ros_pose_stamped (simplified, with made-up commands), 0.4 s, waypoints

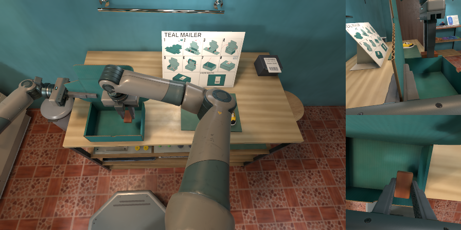R 545 -62 130, 0 0 -100, -4 -100 0, 34. L 645 94 152, -1 -99 -14, -100 0 5, 2. Base. Camera 190 -222 830, 45 -5 -89, -3 -100 4
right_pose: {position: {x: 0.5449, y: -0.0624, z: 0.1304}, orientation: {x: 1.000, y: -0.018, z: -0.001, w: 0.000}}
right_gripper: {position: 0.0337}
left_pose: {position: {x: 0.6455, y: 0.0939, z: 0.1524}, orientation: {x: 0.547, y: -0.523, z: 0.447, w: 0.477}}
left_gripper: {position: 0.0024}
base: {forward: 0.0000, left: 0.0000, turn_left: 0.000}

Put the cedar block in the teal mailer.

right_pose: {position: {x: 0.5508, y: 0.0054, z: 0.0911}, orientation: {x: 1.000, y: 0.001, z: 0.001, w: -0.002}}
right_gripper: {position: 0.0240}
left_pose: {position: {x: 0.6455, y: 0.0946, z: 0.1528}, orientation: {x: 0.546, y: -0.521, z: 0.448, w: 0.479}}
left_gripper: {position: 0.0000}
